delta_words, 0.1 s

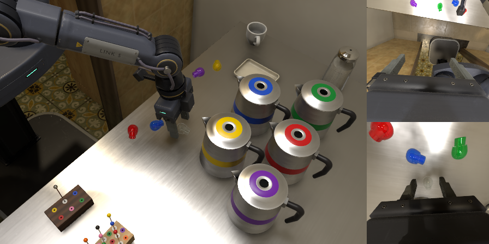R 13 721 516, 15 99 -7, 41 0 91, 55. L -119 409 740, 0 100 0, -60 0 -80, 110. Camera 1549, 2 81 59, 100 -3 0

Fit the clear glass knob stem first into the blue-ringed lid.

R right 1 down 10 tipaway 0 L right 0 tipaway 0
